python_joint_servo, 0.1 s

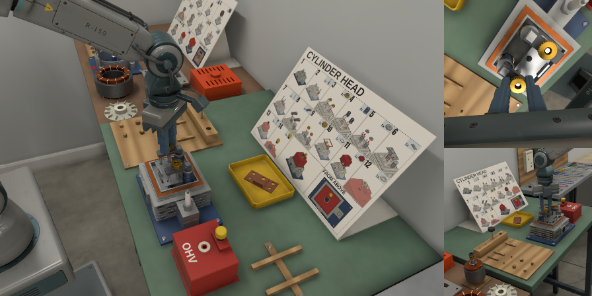R joints -7 7 -18 116 2 57 46, 450 -70 942, 0 0 -100, -85 -53 0, 21. Torso joints 400. Base. Camera 188 -606 1454, 46 59 -66, 81 -58 5
arm.servo_j([-0.115, 0.119, -0.313, 2.031, 0.039, 0.994, 0.798])
arm.gripper.move(0.021)
torso.move(0.400)
base.move(0.000, 0.000, 0.000)

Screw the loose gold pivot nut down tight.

arm.servo_j([-0.151, 0.116, -0.350, 2.036, 0.047, 0.988, 1.298])
arm.gripper.move(0.009)
